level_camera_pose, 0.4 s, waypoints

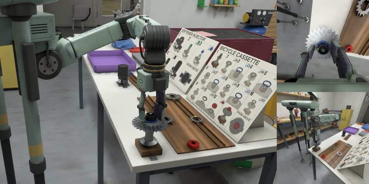R 58 393 786, 0 100 1, 87 -1 49, 50. Base. Camera 1322, 2 37 93, 100 -5 0
R515598447500600501587499549050 B500500500

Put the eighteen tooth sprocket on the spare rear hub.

R515589450500600500588500548088
